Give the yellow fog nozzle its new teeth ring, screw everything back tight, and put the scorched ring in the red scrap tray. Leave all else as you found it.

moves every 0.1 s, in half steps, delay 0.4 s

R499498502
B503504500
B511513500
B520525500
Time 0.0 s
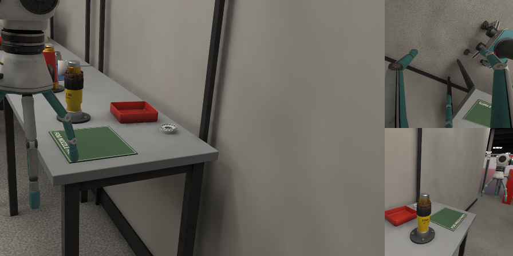C519 R439577400500600500455500589175t500404700i583548700m417548700e370501345

R498494512 B528536501
B533543501
B535544501
B532540500
B526531500
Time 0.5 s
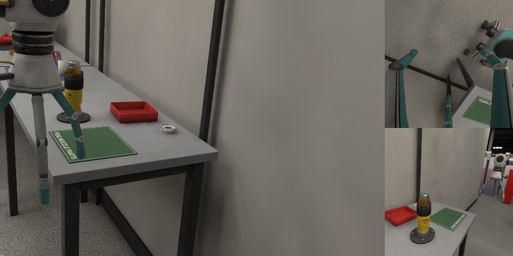C519 R442578408500600501455499589175t500404700i583548700m417548700e371501351

B517519501
hold
hold
hold
hold
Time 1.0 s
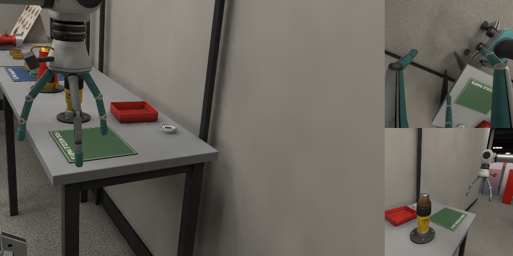C519 R446576438500600499455501589175t500404700i583548700m417548700e378501380

hold
hold
hold
hold
hold
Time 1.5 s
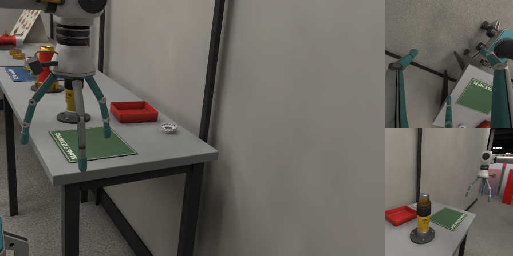C519 R448578435499600501455499589175t500404700i583548700m417548700e378501380

hold
R497496503
R493490520500498500500t500506500i495497500m505497500
R487482544t500512500i490494500m510494500
R478472579500494500500t500512500i490494500m510494500
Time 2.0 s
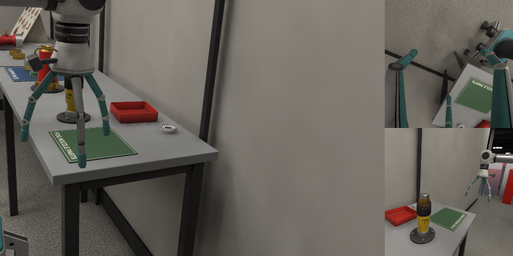C519 R447577436500600500455500589175t500404700i583548700m417548700e378501380

R471462606500492500500t500511500i491495500m509495500
R465452632500490500500t500511500i490495500m510495500
R460446647500490500500t500511500i491495500m509495500e595520546
R458444650500490500500t500511500i491495500m509495500e605528562
R458444650500490500500t500511500i491494500m509494500
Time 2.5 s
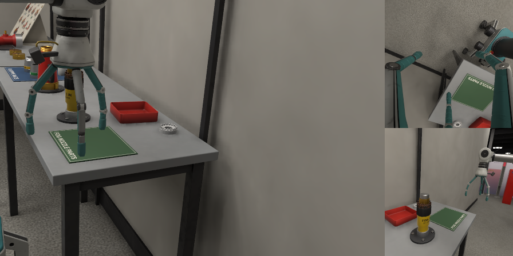C519 R444573447500600500452500588151t500418700i571541700m429541700e384502382

R458444650502490501500t500511500i491494500m509494500e600556602
R459444651503490500500t500511500i490494500m510494500e609540613
R459442651503490500500t500511500i490495500m510495500e621512620
R458442653502490501500t500511500i490495500m510495500e628492628
R457444654502490501500t500512500i490494500m510494500e627476641
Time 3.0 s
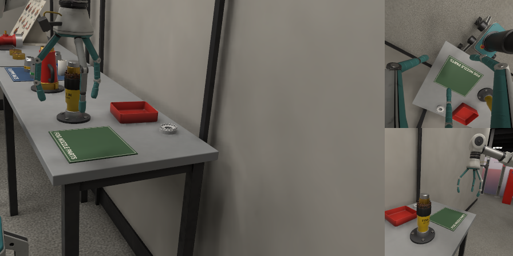C519 R437564474500600499447501585119t500435700i558533700m442533700e401508393

R455446656502490501500t500512500i490494500m510494500e620462650
R455450656500490500500t500512500i490494500m510494500e612446656
R455452656500490500500t500511500i490494500m510494500e600430657
R457458647500490500500t500505500i495497500m505497500e584418649
R461462634502490501500t500503500i495497500m505497500e567414632
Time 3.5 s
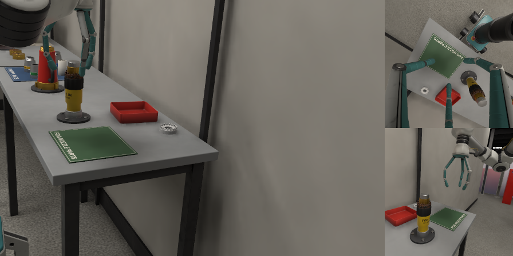C519 R428551510500600500440500580079t500456700i540523700m460523700e432511428

R467468614502490501500t500505499i495497499m505497499e551414611
R473474595502490501500t500501500i499499500m501499500e538420589
R479480571502492501500i499500500m501500500e526434566
R483484551503494500500e515452544
R488490529e510466522
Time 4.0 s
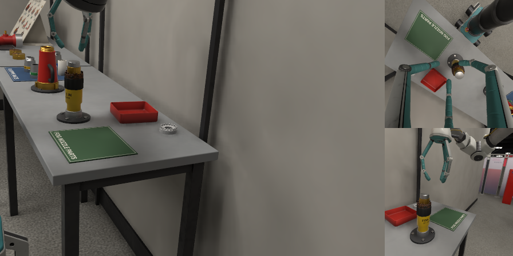C519 R420543540500600499435501576055t500467700i530517700m470517700e449496461

R493494515e507472511
R496496507500498500500
hold
hold
hold
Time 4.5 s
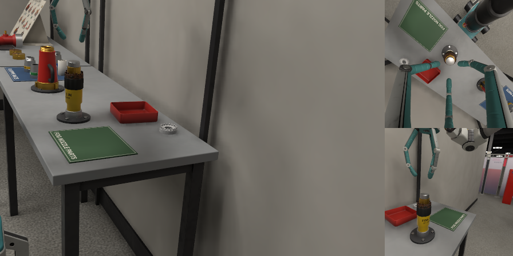C519 R417540550500600500432500573054t500467700i529517700m471517700e453486471

hold
hold
R496498502
R493498502
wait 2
R496498502
hold
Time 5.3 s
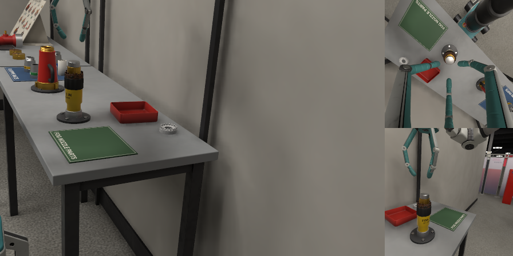C519 R417540551500600500431500572054t500467700i529517700m471517700e453484472

hold
R496514499500502500500
R494530498500504500500
R493548496500506500500
R493556496500508500500
R493558496500510500500
R495556496500510500500
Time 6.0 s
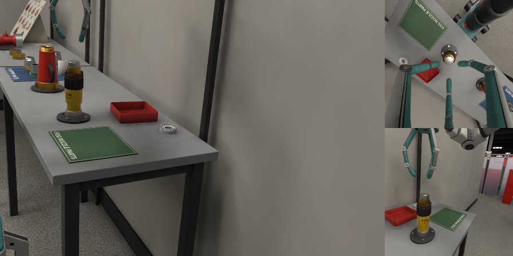C519 R416541551500600500431500573054t500467700i529517700m471517700e453484472

R496550499500510500500
R497544500500510500500t500503500i498498500m502498500
R497534500501508498500t500506500i496497500m504497500
R497524500501508498500i496497500m504497500
R497514500t500506500i495497500m505497500
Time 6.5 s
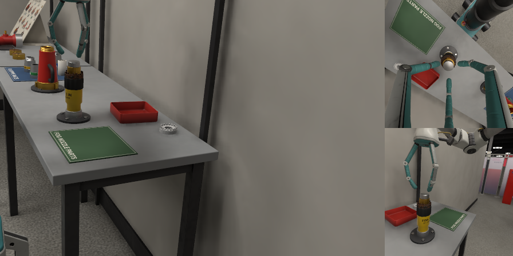C519 R415553550500600500436500577054t500467700i529517700m471517700e451490470

Rt500506500i495498500m505498500
Rt500506500i495498500m505498500
Rt500506500i495497500m505497500
Rt500500499i496497500m504497500
Ri496497500m500499500
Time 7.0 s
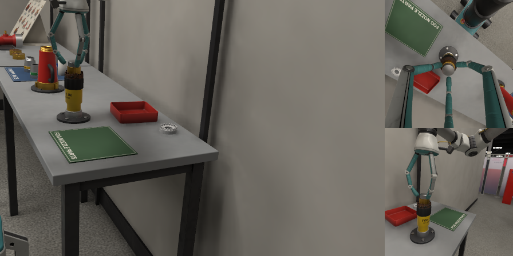C519 R415559550500600500440500580040t500474700i523513700m477513700e450494469

R496498502500496500500t500503499i499499499m502499499
R497498500500488500500t500512497i490495496m511494496
R497498500500476500500t500518495i483491493m519490493
R496498502500466500500t500517495i482490494m519489493
R496498502500454500500i483488494m520490493
R496496502500442500500t500516495i484487493m522491492
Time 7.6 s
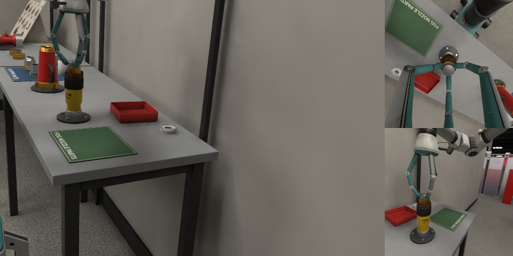C519 R415559550500600500440500580032t500476699i518510700m480511700e450494469

R497496503500430500500t500518494i483484492m526491491
R496496502500418500500t500520494i481481491m530492490
R496496502498406499500t500521494i481478490m532495490e513466503
R496496502500392500500i482476490m532497490
R496496502500382500500i482475489m532498489
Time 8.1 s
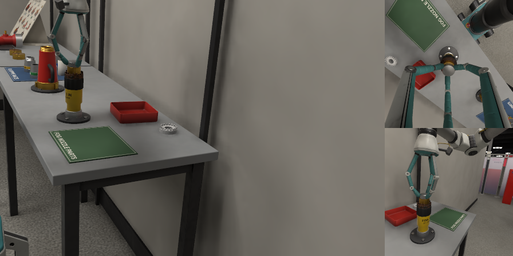C519 R415560550500600500422500562028t500480699i514512699m480507699e451492469

R496496499500374500500
R497496495498368499500i475481489m525492491
R497498495498364499500i473483489m522490491
R500496494500364500500
R500496494500364500500
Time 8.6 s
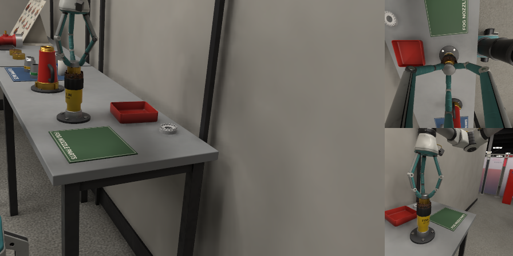C519 R415559550500600500400500498027t500480699i519510699m485509699e453486470

R501496496500366500500
R501496496500366500500
R501496498500366500500
R503496500500364500500i472483489m523490491e507468501
R503496500501364498500
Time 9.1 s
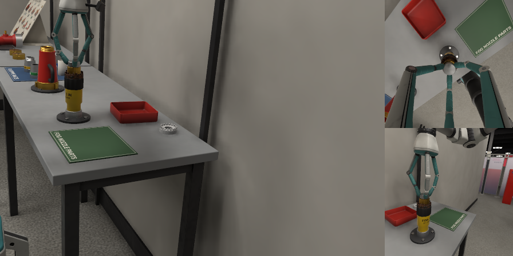C519 R415559550500600500445500416027t500481699i520510699m485510699e454481471

R503496500501364498500
R502496501501364498500
R503496503500366500500
R502496504500366500500
R500496506500366500500
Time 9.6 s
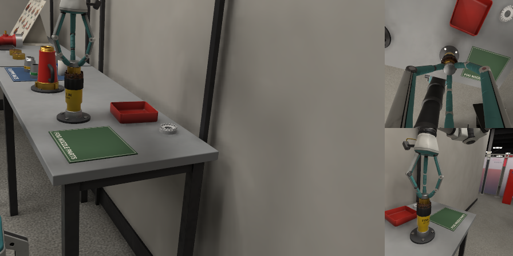C519 R415559550500600500548500412027t500481699i519511699m485510699e456474472

R500496506500364500500
R498496506500364500500
R498496506500364500500e503474505
R496496507500364500500t501519494i473481488m525491490
R495496506500364500500
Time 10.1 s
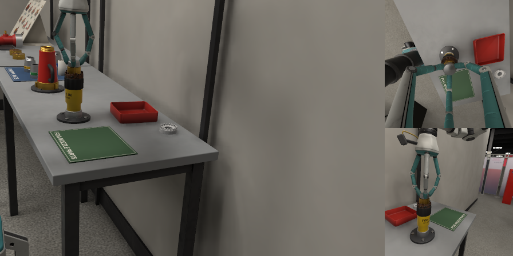C519 R415559549500600500598500481027t500481699i519511699m485510699e456470473

R495496506500364500500
R493496505500364500500
R493496505500364500500
R492496504500388500500t500509497i486490495m513495496
Rt500501500i499500500m500500501
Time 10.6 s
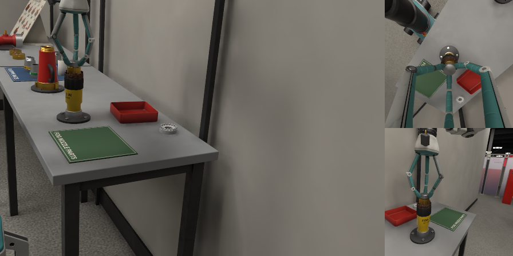C519 R416559549500600500570500571027t500481699i519511699m484510699e457465475

Rt500499500i501501500m499501500
R493498502500496500500t500499500i502500500m500502500
R494498500500528500500t500499500i503500500m500502499
R496498502500572500500t500498499i503501500m500502499e502506488
R497498500500612500500t500493500i506503500m494504499
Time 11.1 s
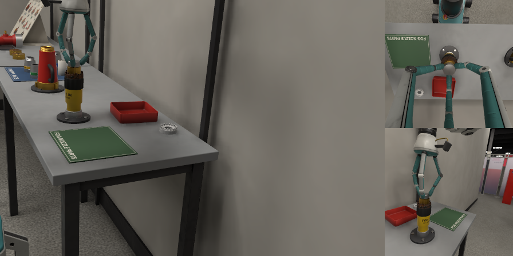C519 R416559550500600500493500600028t500480699i519512699m483510700e457462476

R497500500500634500500t500492500i504502500m493504500
R497500500500642500500t500495500m495502500
R497498500500644500500t500499500
R497498500500644500500
R497498500500644500500e500516487
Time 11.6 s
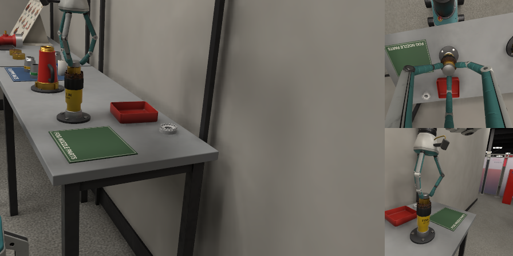C519 R415559550500600500522500598038t500475699i523513699m479513699e457463476

R499498502500642500500
R497498500500642500500
R497500500500642500500
R497498500501644498500
R497498500501644498500
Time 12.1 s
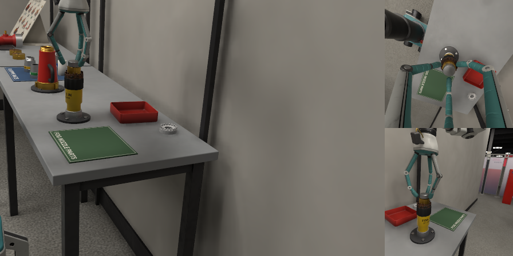C519 R415559550500600500595500531046t500470699i525514699m474515699e457468474

R497498500500644500500
R497498500500644500500
R499498502500644500500
R499498502498644499500e496520492
R497498500500644500500
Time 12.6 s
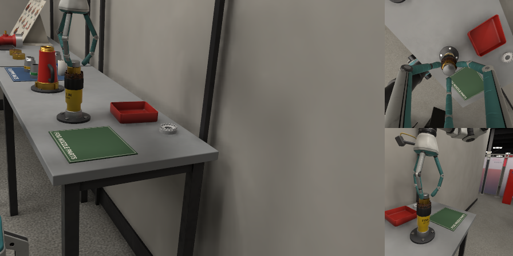C519 R415559550500600500575500434046t500470699i525514699m474515699e456472472

R496498502500642500500
R496500502500642500500
R497500500498642499500
R497498500498644499500
R497498500500644500500
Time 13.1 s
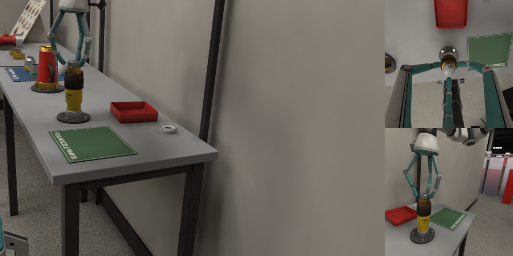C519 R416559550500600500470500404046t500470699i525514699m474515699e455479471

R496498502500644500500e492528491
R497498500500644500500t500504500i496498500m503498500
R499498502500644500500
R497498503500644500500t500504500i496498500m503498500
R497498500500644500500t500504500i496498500m503498500
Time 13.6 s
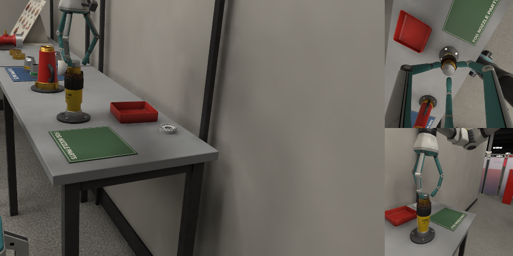C519 R415559550500600500403500477046t500470699i525514699m474515699e453486469

R497498500500618500500t500504500i496498500m503498500
R497498500498574499500t500504500i496498500m503498500
Rt500499500i496498500m503498500
Rt500499500i499500500m503498500
Rt500503500i496498499
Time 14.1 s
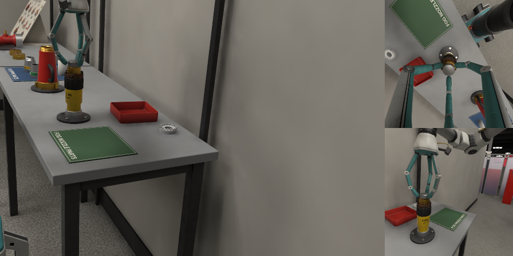C519 R415559550500600500424499565036t500476699i521512699m478513699e451492469

Rt500511498i488494496m510494497
R497500500500492500500t500510497
R497498500500456500500t500509497i486493495m512493496
R499498502500416500500t500510497i486492495m513492495
R499498502500384500500m514493495
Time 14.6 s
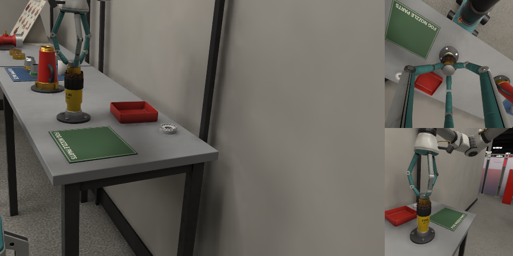C519 R415559550500600500449500586030t500478700i518510700m481511699e450494469

R499498502500370500500e516460500
R497498503500366500500
R497498503500366500500t500509498i487493496m512494496
R497498503500366500500
R497498503500366500500t500511497i484492495m514492495
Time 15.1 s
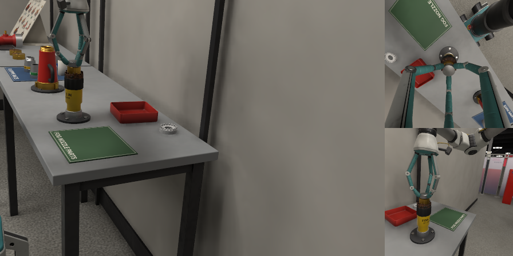C519 R415559550500600500415500553028t500479699i517509699m482510699e451491469

R496498502500366500500t500512496i482491493m516491494
R496498502500364500500t500513496i481491493
R496498502500364500500t500512496
R496496502500364500500
R496498502500366500500e507468501
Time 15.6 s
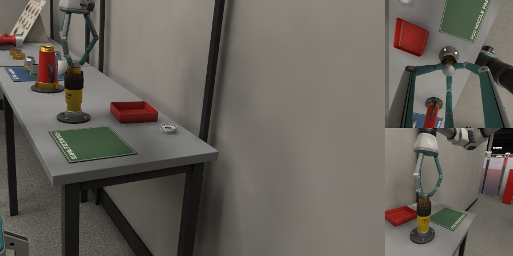C519 R416559550500600500409500459028t500480699i517509699m482511699e454484470

R496496502500366500500
R496496502500366500500
R494496500500366500500
R494498500500366500500t500507498i488494496m512494496
R494498500500366500500
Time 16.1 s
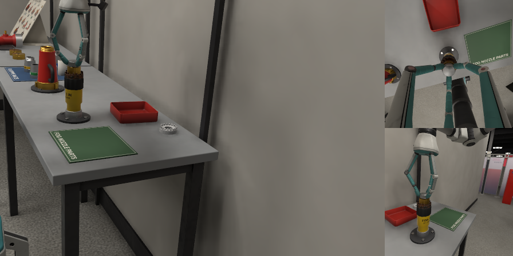C519 R416559550500600500492500400028t500480699i517510699m482511699e455477472

R494496500500364500500t500509498i486493495m514493496
R496496499500364500500t500510497i483491494m515492495
R497496500500364500500t500509498i485492495m514493496
R497498500500366500500t500510497i483492494m516492494
R497498500500366500500t500512497i482491494m518491494
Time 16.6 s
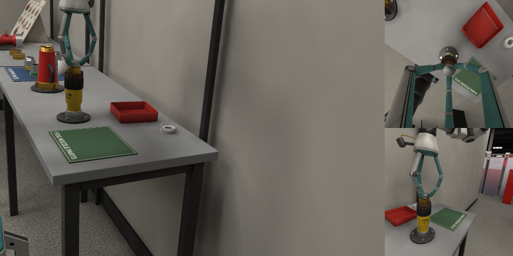C519 R416559550500600500572500430028t500480699i517510699m482511699e456473473

R497498500498366499500t500509498i485492495m515492495e503474505
R497496500498366499500t500507498i487494496m512494496
R497496500500366500500
R497496500500366500500
R498498499500364500500t500508498i487493496m514494496
